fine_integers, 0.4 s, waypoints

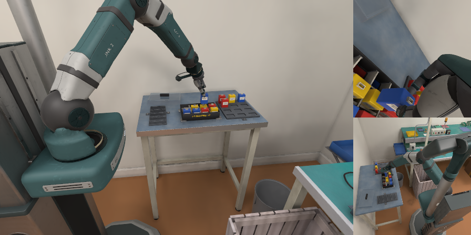R 510 472 124, 37 -14 -92, 25 97 -5, 12, tips 15 28 124, 15 66 126, 7 44 64. Base. Camera 299 -423 497, 6 87 -49, 100 -8 -3
50995,47208,12396,3268,27265,-1306,1228,1545,2769,12444,1532,6560,12552,675,4435,6439,0,0,0

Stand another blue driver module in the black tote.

51103,47253,12360,3314,27266,-1329,0,1574,3471,12250,1614,5881,12398,675,4437,6430,-7953,12,-35
